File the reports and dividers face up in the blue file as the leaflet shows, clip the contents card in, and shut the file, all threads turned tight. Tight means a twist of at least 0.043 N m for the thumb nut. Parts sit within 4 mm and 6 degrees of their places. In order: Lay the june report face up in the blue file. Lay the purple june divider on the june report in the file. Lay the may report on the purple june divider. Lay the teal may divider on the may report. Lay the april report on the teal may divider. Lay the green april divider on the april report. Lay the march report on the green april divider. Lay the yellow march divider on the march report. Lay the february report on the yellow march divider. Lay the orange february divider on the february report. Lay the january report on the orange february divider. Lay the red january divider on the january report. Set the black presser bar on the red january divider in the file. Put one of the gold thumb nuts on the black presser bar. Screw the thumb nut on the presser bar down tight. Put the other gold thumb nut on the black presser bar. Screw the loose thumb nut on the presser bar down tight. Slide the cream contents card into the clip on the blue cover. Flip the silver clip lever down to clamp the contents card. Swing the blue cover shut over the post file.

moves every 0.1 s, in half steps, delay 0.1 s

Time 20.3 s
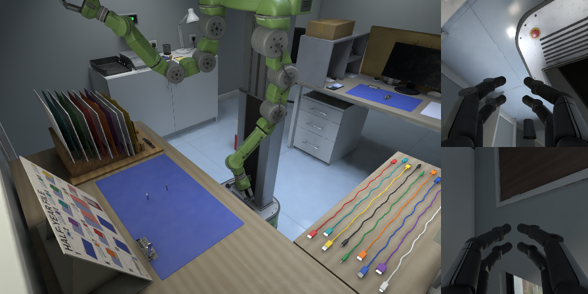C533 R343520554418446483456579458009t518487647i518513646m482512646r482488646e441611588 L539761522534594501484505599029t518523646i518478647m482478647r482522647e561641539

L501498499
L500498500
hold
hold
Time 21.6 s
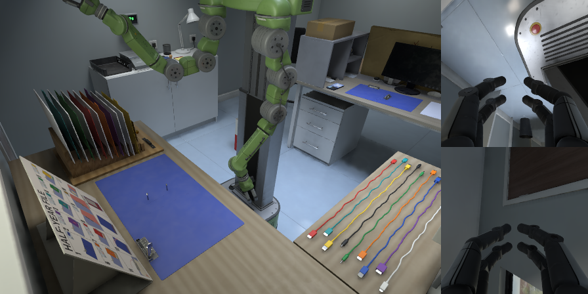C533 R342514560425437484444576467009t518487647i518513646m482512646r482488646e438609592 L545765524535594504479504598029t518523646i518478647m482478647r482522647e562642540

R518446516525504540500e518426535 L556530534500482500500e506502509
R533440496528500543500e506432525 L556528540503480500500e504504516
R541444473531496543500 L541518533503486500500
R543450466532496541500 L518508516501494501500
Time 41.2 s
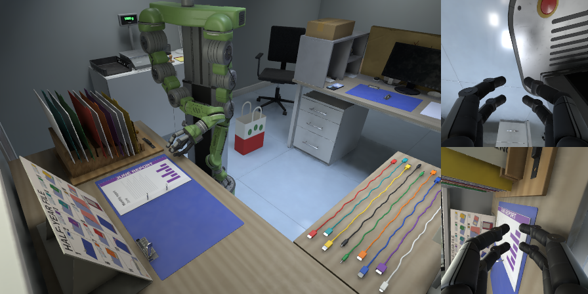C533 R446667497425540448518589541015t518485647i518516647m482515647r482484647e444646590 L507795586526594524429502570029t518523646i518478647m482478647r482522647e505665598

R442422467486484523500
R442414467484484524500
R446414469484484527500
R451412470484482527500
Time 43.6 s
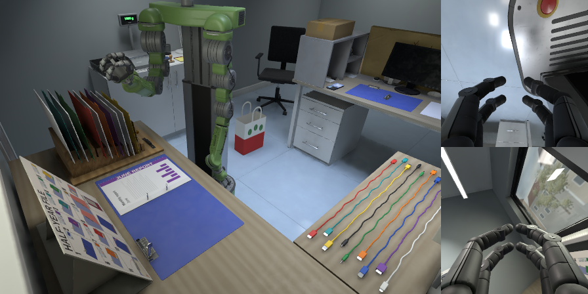C533 R406569481509444418421546460004t518490646i518510646m482510646r482490646e407633604 L506795586526594524429502570029t518523646i518478647m482478647r482522647e505665598

R457504534515482530500e473484515
R452510539517482531500e469496505
R445516546517482531500e465506498
R437520556515482530500e459516493 Le500500500
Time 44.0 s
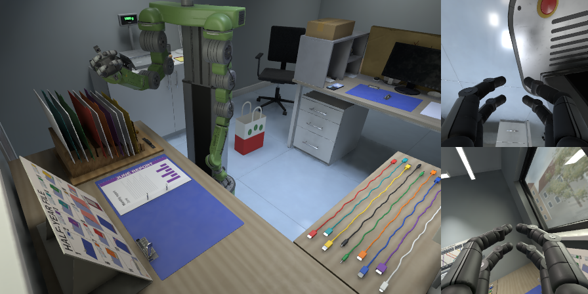C533 R398570488530457415417533454005t518489646i518510646m482510646r482489646e402629608 L506795586526594524429502570029t518523646i518478647m482478647r482522647e505665598

R433526566514484528500e456522495
R429528573513486524500e456518501 Le496498496
R427532575511490520500
R429530576508492517500
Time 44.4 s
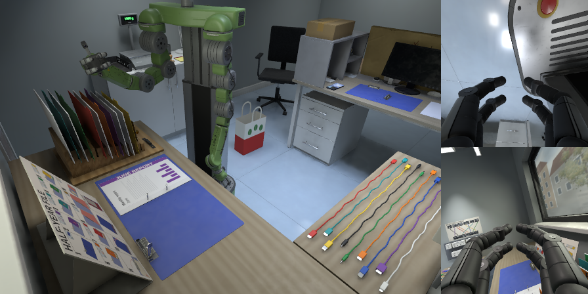C533 R384576502546474415417522448005t518489646i518510646m482510646r482489647e393633608 L506795586526594524429502570029t518523646i518478647m482478647r482522647e505665598

R433530577506494514500
R433530577504496513500
R432530576506496511500
R432530576506496511500
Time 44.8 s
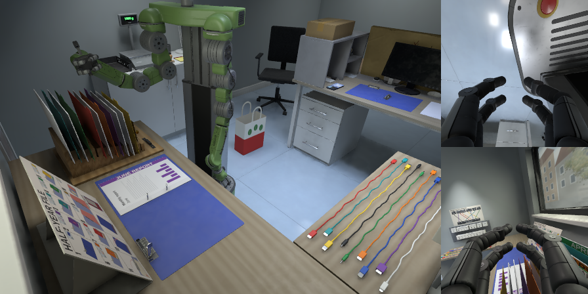C533 R368584518551485416417516447005t518489646i518510646m482510646r482489647e387633612 L506795586526594524429502570029t518523646i518478647m482478647r482522647e505665598

R433530575506496511500
R433532575506496511500
R434536573506496511500
R437546567504494510500
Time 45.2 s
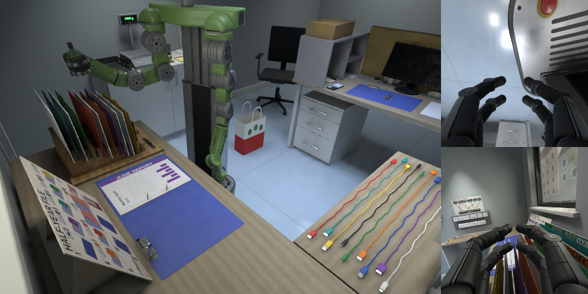C533 R353591534554493416417512446005t518489646i518510646m482510646r482489647e380633616 L506795586526594524429502570029t518523646i518478647m482478647r482522647e505665598

R447562555503492509500
R463580539503490509500
R484596518501488504500
R501598501500488503500 L501500499
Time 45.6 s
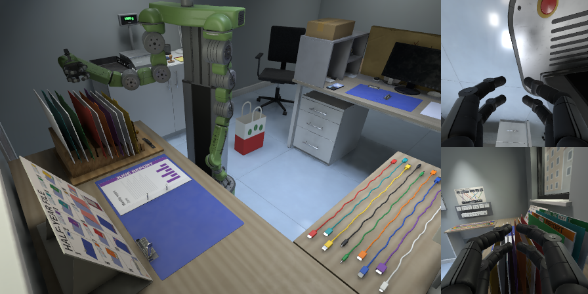C533 R342605546558500418419508443005t518489646i518510646m482510646r482489647e374633619 L506795586526594524429502570029t518523646i518478647m482478647r482522647e505665598

R510586493500488500500
R510566490500490500500e501510493
R507536493e501502496
Re501500499
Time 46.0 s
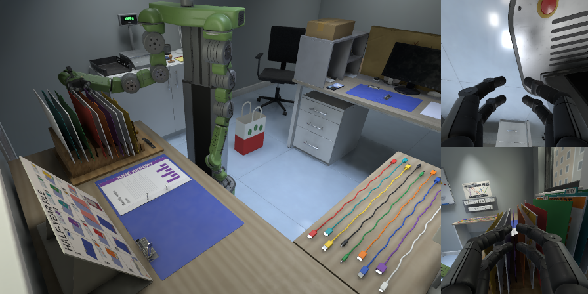C533 R342624546564499423423508436005t518489646i518510646m482510646r482489647e374637618 L506795586526594524429502570029t518523646i518478647m482478647r482522647e504665598

hold
hold
hold
hold
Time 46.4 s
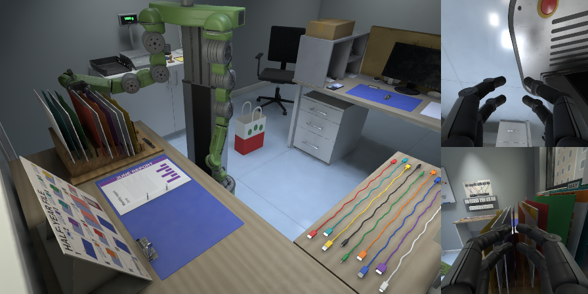C533 R343625545564500424424508436005t518489646i518510646m482510646r482489647e374637618 L506795586526594524429502570029t518523646i518478647m482478647r482522647e504665598

R504498501
hold
hold
R504498499
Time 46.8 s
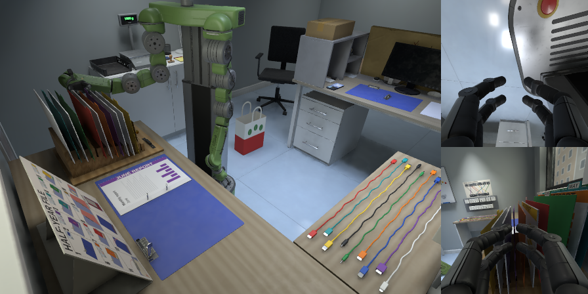C533 R343625546564500423424508436005t518489646i518510646m482510646r482489647e374638618 L506795586526594524429502570029t518523646i518478647m482478647r482522647e504665598

R510498490
R518498482
R518498485
R514498492
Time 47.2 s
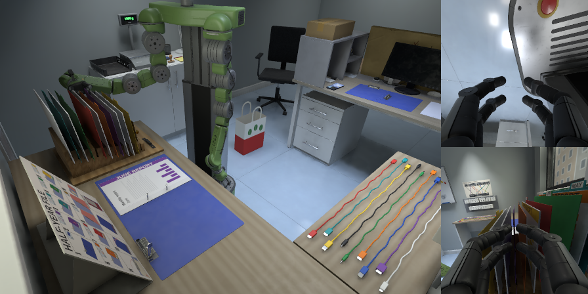C533 R345625543564500424424508436005t518489646i518510646m482510646r482489647e375638618 L506795586526594524429502570029t518523646i518478647m482478647r482522647e504665598

R509498497
R507498499t500502500i500498500m500498500r500503500
R506498497t500505500i500496500m500496500r500505500
R506500497i500496500
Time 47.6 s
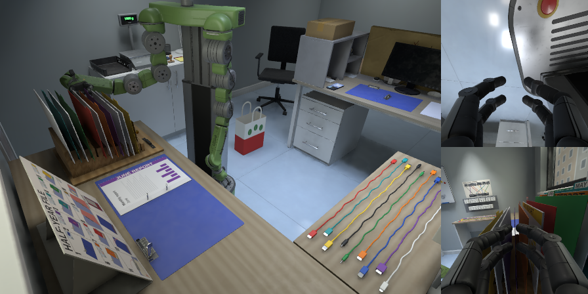C533 R347625542564500424424508436004t518490646i518510646m482510646r482490647e377638618 L506795586526594524429502570029t518523646i518478647m482478647r482522647e504665598

Rt500505500i500495500m500495500r500505500
Rt500505498i500493497m500492497r500507497
Rt500515491i500478487m500477487r500522487
Rt500524484i500466475m500465475r500534475
R501494501t500526482i500464473m500463472r500536472
